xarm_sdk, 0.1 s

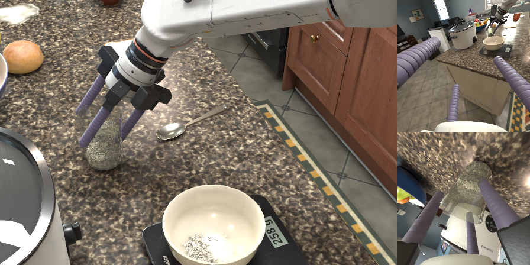R 774 -683 83, 56 -9 -82, -81 14 -57, 78. L 609 32 229, 57 -81 -12, -82 -57 0, 116. Camera 902 75 735, -29 -69 -66, -92 38 1
right.set_servo_cartesian([773.9, -682.9, 82.7, -145.5, 0.1, -99.7])
right.set_gripper_position(573)
left.set_servo_cartesian([609.3, 31.9, 228.7, -179.5, -82.9, -55.6])
left.set_gripper_position(850)

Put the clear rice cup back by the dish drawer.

right.set_servo_cartesian([779.6, -687.4, 75.9, -145.0, 0.1, -99.8])
right.set_gripper_position(563)
left.set_servo_cartesian([608.9, 32.1, 228.8, -179.2, -83.0, -55.9])
